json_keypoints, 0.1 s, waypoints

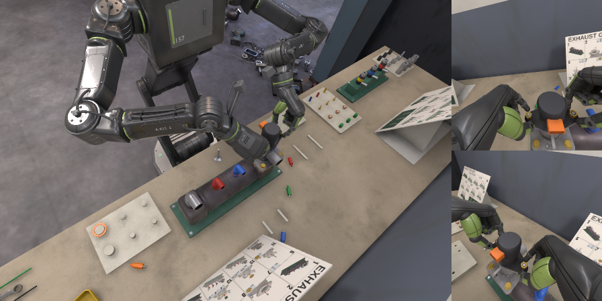R 524 -44 213, -17 41 -90, 93 36 -1, 9, tips 15 30 124, 15 65 126, 6 44 71, -10 40 64, -22 39 59. L 520 56 213, 16 -40 -90, -94 -35 0, 9, tips 15 -30 124, 15 -64 125, 7 -43 68, -10 -40 62, -22 -40 57. Base. Camera 769 -378 821, -40 35 -85, 58 81 6
{"right": {"points": [544.4, -93.0, 320.6, 510.4, -49.5, 213.0, 537.8, -39.0, 212.6], "thumb": [14.8, 30.0, 124.0], "index": [15.1, 64.9, 125.6], "middle": [6.2, 43.7, 70.9], "ring": [-10.2, 40.2, 64.0], "little": [-21.6, 38.9, 58.6]}, "left": {"points": [501.6, 105.0, 320.7, 506.6, 51.3, 212.5, 534.0, 61.5, 212.6], "thumb": [14.5, -29.5, 124.1], "index": [15.5, -64.3, 125.4], "middle": [6.8, -43.2, 68.4], "ring": [-10.0, -40.1, 61.8], "little": [-21.9, -40.4, 56.6]}, "base": [0.0, 0.0, 0.000]}

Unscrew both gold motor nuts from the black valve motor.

{"right": {"points": [515.0, -94.6, 320.7, 507.7, -40.7, 212.8, 536.1, -45.1, 212.5], "thumb": [14.9, 29.7, 124.1], "index": [14.8, 64.5, 125.6], "middle": [6.2, 43.7, 73.5], "ring": [-10.1, 40.2, 65.8], "little": [-21.4, 38.9, 58.9]}, "left": {"points": [529.2, 107.7, 320.6, 506.4, 59.2, 212.3, 534.7, 54.6, 212.2], "thumb": [14.6, -29.7, 124.1], "index": [15.5, -63.9, 125.3], "middle": [5.8, -43.1, 71.0], "ring": [-9.9, -40.1, 64.5], "little": [-21.8, -40.4, 58.3]}, "base": [0.6, 0.1, 0.000]}
